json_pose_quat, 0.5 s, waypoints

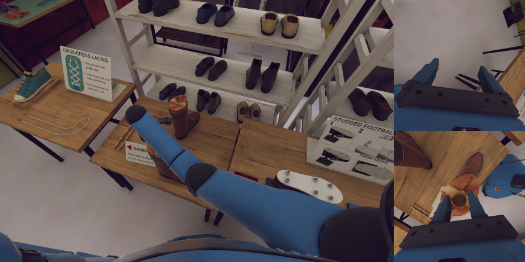R 552 120 351, 10 -19 -98, -93 -36 -3, 42. L 200 646 358, 15 55 -82, 90 27 35, 94. Base. Head -6 54. Camera 103 -7 1044, 58 -6 -81, -10 -100 0
{"right": {"position": [0.552, 0.120, 0.351], "rotation": [0.047, 0.820, -0.562, 0.096], "gripper": 0.042}, "left": {"position": [0.200, 0.646, 0.358], "rotation": [0.097, -0.533, -0.791, -0.286], "gripper": 0.094}, "base": [0.000, 0.000, 0.000], "head": [-0.099, 0.949]}

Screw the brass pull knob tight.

{"right": {"position": [0.552, 0.120, 0.345], "rotation": [0.041, 0.986, -0.160, 0.033]}, "left": {"position": [0.199, 0.646, 0.357]}, "base": [0.001, -0.001, 0.000]}
